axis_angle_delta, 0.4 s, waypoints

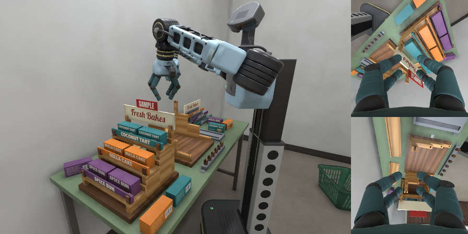R 444 -279 408, 8 22 -97, -93 37 1, 29, tips 19 -22 131, 19 22 131, -19 23 131, -19 -23 131. L 444 279 407, 9 -23 -97, 93 37 0, 30, tips 19 23 131, 19 -23 131, -19 -23 131, -19 23 131. Base. Camera 377 940 532, 3 -95 -31, -100 -3 0

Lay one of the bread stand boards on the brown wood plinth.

right position: -0.1 0.1 0.1; rotation: -0.14 -0.97 -0.18 0.1; gripper: 2.9; thumb: 0.0 0.0 0.0; index: 0.0 0.0 0.0; middle: 0.0 0.0 0.1; ring: 0.0 0.0 0.1
left position: -0.1 0.1 0.0; gripper: 3.0; thumb: 0.0 0.0 0.0; index: 0.0 -0.1 0.0; middle: 0.0 0.0 0.0; ring: 0.0 0.0 0.0
base: 6.4 7.2 13.4
